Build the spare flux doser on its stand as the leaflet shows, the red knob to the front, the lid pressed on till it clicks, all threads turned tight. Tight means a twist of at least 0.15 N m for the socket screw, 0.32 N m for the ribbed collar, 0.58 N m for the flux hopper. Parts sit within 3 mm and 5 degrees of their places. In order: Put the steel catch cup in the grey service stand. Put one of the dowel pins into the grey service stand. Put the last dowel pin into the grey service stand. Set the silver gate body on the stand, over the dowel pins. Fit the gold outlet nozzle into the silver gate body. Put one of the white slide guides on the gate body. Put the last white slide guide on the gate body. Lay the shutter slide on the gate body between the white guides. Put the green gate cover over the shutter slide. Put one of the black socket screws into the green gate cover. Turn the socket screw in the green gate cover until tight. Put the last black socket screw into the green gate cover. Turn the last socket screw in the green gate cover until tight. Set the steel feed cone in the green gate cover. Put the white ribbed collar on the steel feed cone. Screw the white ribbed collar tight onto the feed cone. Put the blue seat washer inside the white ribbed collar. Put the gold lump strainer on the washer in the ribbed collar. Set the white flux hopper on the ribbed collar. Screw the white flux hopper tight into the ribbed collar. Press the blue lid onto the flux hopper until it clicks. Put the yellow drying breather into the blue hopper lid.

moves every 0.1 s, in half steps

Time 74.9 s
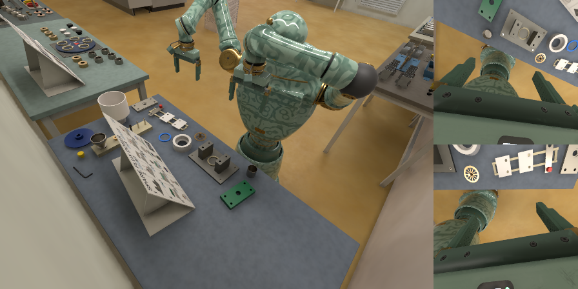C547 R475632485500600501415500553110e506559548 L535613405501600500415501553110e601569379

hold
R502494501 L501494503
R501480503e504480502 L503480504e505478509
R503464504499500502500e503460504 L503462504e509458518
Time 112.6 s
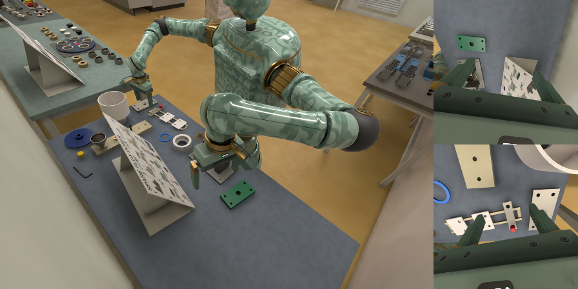C547 R417674483500600501417500556084e439598551 L508621332501600500413501450110e580573333

R459540611500520500500
R462548601502518501500
R468556589502516501500
R477552560500510500500
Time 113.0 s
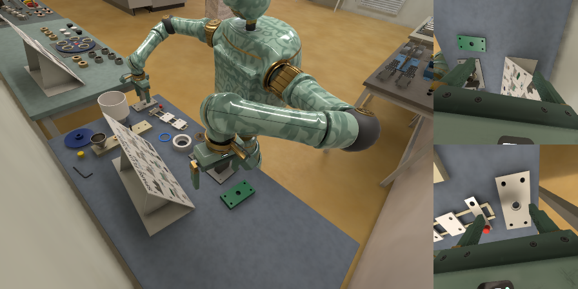C547 R409685507501600501426500568084e446600561 L508621332501600499413501450110e580573333

R490542531499506502500
R496522509
R499508502
R501500498500500500500
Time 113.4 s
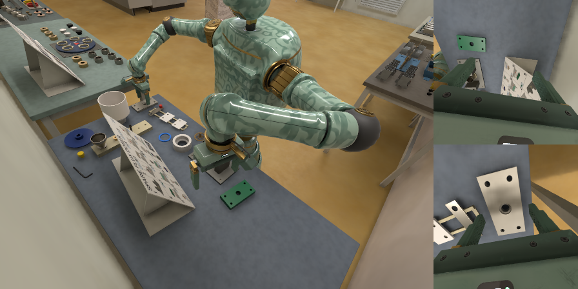C547 R407691511500600500428500570084e447602561 L508621332501600499413501450110e580573333

hold
R500502500
R501518498
R501534498
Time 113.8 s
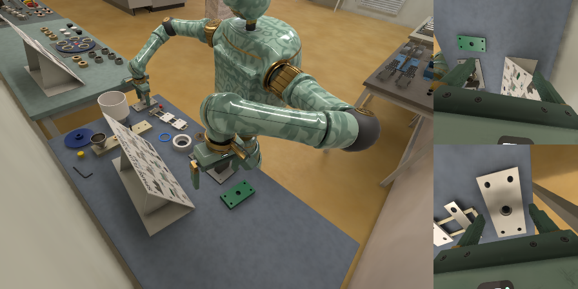C547 R407694511501600500428500570084e446602561 L508621332501600499413501450110e579573333

R501536498
R500526500
R502514501
hold
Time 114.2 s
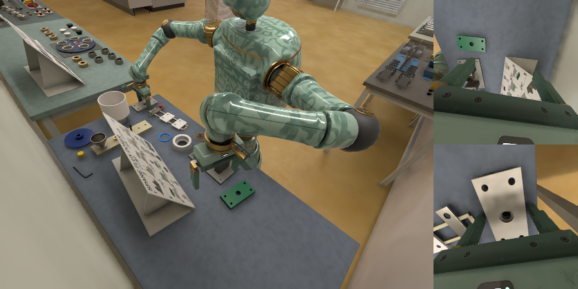C547 R407698511501600500428500570084e445605559 L508621332501600499413501450110e579573333

hold
R500500500500500500460
R500500500500500500460
R500500500500500500460
R502500501500500500490
R502500501500500500490
R502500501500500500490
hold
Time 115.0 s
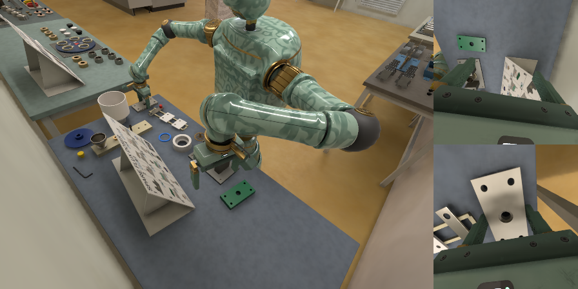C547 R407698511500600500428500570070e445605559 L508621332501600499413501450110e580573333

hold
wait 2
R503466495500494500500
R511434487500488500500e505470513
R527412462500480500500
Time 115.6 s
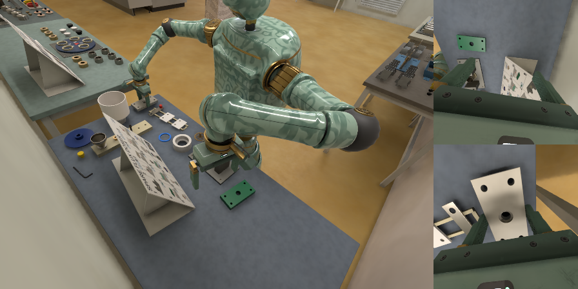C547 R408693510500600500425500567070e446602561 L507621332501600499413501450110e579573333

R549410440500472500500
R563422417500466500500
R572438408500464500500
R578454400500460500500
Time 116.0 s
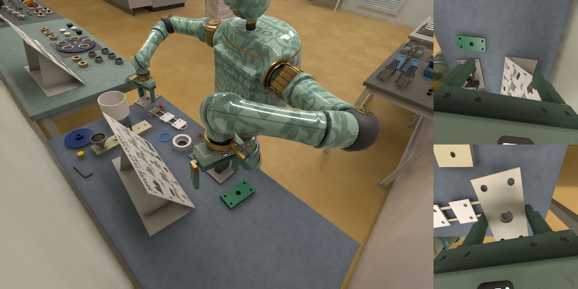C547 R418679497500600501414499552070e444598559 L508621332501600499413501450110e580573333

R580462399498458499500
R580466399498456499500e459496429
R579470401500454500500e457494415
R579470401500452500500e459494402
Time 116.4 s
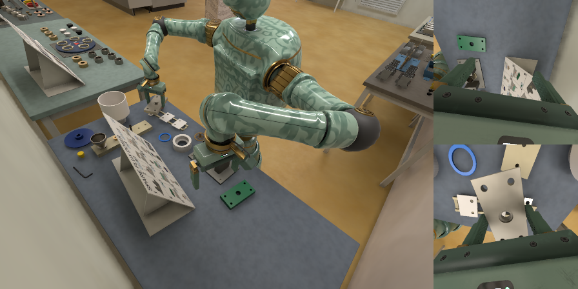C547 R436671474499600501402499519070e436598544 L508621332501600499413501450110e579573333

R582470400499452497500
R582470400498452499500
R580470399498452499500
R579472401500454500500
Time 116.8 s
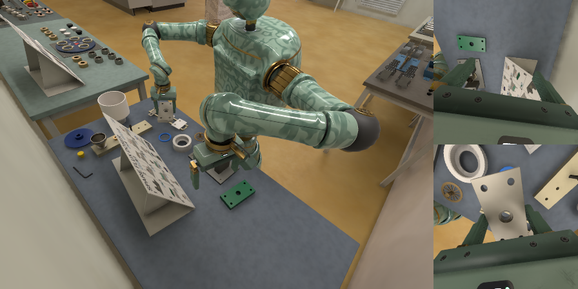C547 R453665454500600501401500484070e430597521 L508621332501600499413501450110e579573333

R579470401500456500500
R581470402498456499500
R581470402498458499500
R579472401498460499500
